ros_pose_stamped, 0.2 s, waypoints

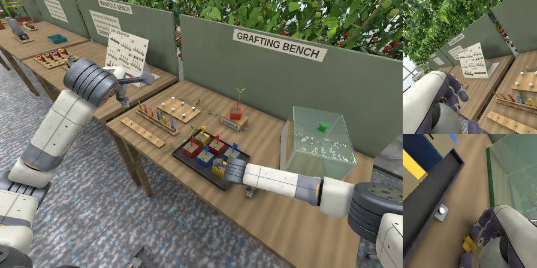R 534 -93 -2, -15 -29 -95, 87 -48 1, 16, tips 17 25 106, 17 69 107, 6 43 74, -10 40 66, -22 39 59. L 548 374 343, 35 19 -92, -81 -43 -40, 20, tips 17 -23 106, 17 -71 108, 6 -44 74, -10 -40 66, -21 -39 60. Base. Head 15 45. Camera 128 21 665, 69 18 -71, 26 -97 0
right_pose: {position: {x: 0.5339, y: -0.0932, z: -0.0024}, orientation: {x: 0.850, y: 0.500, z: -0.138, w: 0.086}}
right_gripper: {position: 0.0157}
right_thumb: {thumb_x: 0.0169, thumb_y: 0.0253, thumb_z: 0.1064}
right_index: {index_x: 0.0172, index_y: 0.0686, index_z: 0.1073}
right_middle: {middle_x: 0.0058, middle_y: 0.0434, middle_z: 0.0739}
right_ring: {ring_x: -0.0098, ring_y: 0.0400, ring_z: 0.0661}
right_little: {little_x: -0.0215, little_y: 0.0390, little_z: 0.0594}
left_pose: {position: {x: 0.5483, y: 0.3741, z: 0.3432}, orientation: {x: -0.839, y: 0.504, z: -0.106, w: 0.175}}
left_gripper: {position: 0.0198}
left_thumb: {thumb_x: 0.0170, thumb_y: -0.0229, thumb_z: 0.1065}
left_index: {index_x: 0.0167, index_y: -0.0713, index_z: 0.1077}
left_middle: {middle_x: 0.0058, middle_y: -0.0440, middle_z: 0.0740}
left_ring: {ring_x: -0.0096, ring_y: -0.0404, ring_z: 0.0657}
left_little: {little_x: -0.0209, little_y: -0.0387, little_z: 0.0600}
base: {forward: 0.0000, left: 0.0000, turn_left: 0.000}
head: {pan: 0.258, tilt: 0.784}

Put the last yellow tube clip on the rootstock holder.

right_pose: {position: {x: 0.5337, y: -0.0928, z: -0.0041}, orientation: {x: 0.850, y: 0.501, z: -0.139, w: 0.085}}
right_gripper: {position: 0.0090}
right_thumb: {thumb_x: 0.0169, thumb_y: 0.0303, thumb_z: 0.1064}
right_index: {index_x: 0.0172, index_y: 0.0636, index_z: 0.1083}
right_middle: {middle_x: 0.0058, middle_y: 0.0435, middle_z: 0.0741}
right_little: {little_x: -0.0213, little_y: 0.0390, little_z: 0.0595}
left_pose: {position: {x: 0.5490, y: 0.3743, z: 0.3428}, orientation: {x: -0.839, y: 0.505, z: -0.105, w: 0.175}}
left_thumb: {thumb_x: 0.0162, thumb_y: -0.0228, thumb_z: 0.1062}
left_index: {index_x: 0.0165, index_y: -0.0717, index_z: 0.1074}
left_middle: {middle_x: 0.0058, middle_y: -0.0440, middle_z: 0.0741}
left_ring: {ring_x: -0.0096, ring_y: -0.0402, ring_z: 0.0649}
left_little: {little_x: -0.0207, little_y: -0.0387, little_z: 0.0600}
base: {forward: 0.0000, left: 0.0001, turn_left: 0.000}
